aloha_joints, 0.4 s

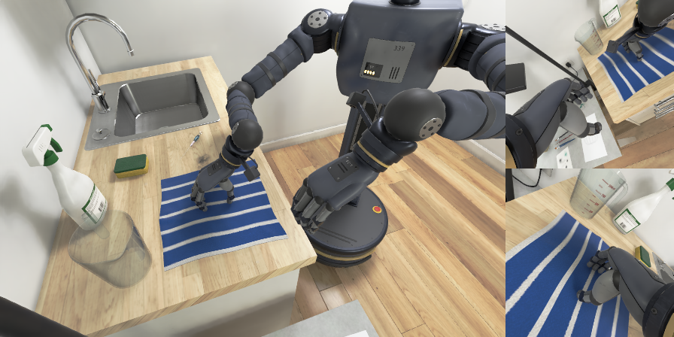R joints 56 34 -50 84 23 -97 76, 650 -298 925, 1 0 -100, 69 -72 1, 55, tips 17 12 125, 21 82 125, 4 83 126, -12 83 122, -28 85 109. L joints 92 14 -79 64 84 -64 4, 667 -23 1078, 0 0 -100, -69 72 0, 56, tips 15 -12 124, 21 -82 125, 4 -83 125, -12 -83 122, -28 -85 109. Torso joints 697. Camera 972 12 1482, -61 -36 -71, -46 89 -5
[1.610, 0.237, -1.382, 1.114, 1.473, -1.122, 0.074, 0.58, 0.015, -0.012, 0.124, 0.021, -0.082, 0.125, 0.004, -0.083, 0.125, -0.012, -0.083, 0.122, -0.028, -0.085, 0.109, 0.982, 0.601, -0.874, 1.475, 0.398, -1.688, 1.324, 0.58, 0.017, 0.012, 0.125, 0.021, 0.082, 0.125, 0.004, 0.083, 0.126, -0.012, 0.083, 0.122, -0.028, 0.085, 0.109, 0.697]

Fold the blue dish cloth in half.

[1.610, 0.236, -1.382, 1.113, 1.473, -1.122, 0.073, 0.58, 0.015, -0.011, 0.124, 0.021, -0.082, 0.125, 0.004, -0.083, 0.125, -0.012, -0.083, 0.122, -0.028, -0.085, 0.109, 0.889, 0.689, -0.858, 1.721, 0.415, -1.795, 1.411, 0.60, 0.015, 0.010, 0.125, 0.021, 0.082, 0.125, 0.004, 0.082, 0.126, -0.012, 0.083, 0.122, -0.028, 0.085, 0.109, 0.698]
